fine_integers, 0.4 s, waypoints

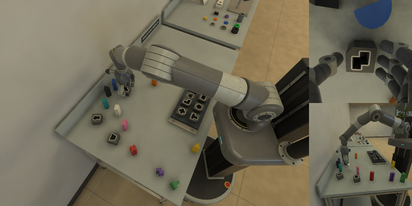R 604 -328 43, 0 0 -100, -27 -96 0, 64, tips 0 -45 176, 30 43 178, 0 42 178, -30 43 178. Base. Camera 461 321 927, -4 -52 -85, -100 1 3
60449,-32816,4322,-31112,4273,14,6397,0,-4491,17595,3034,4273,17823,0,4235,17829,-3034,4269,17802,0,0,0

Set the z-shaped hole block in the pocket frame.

60413,-32790,4380,-31117,4272,-7,4440,0,-3692,17595,3034,3473,17823,0,3435,17829,-3034,3469,17802,19,0,-6
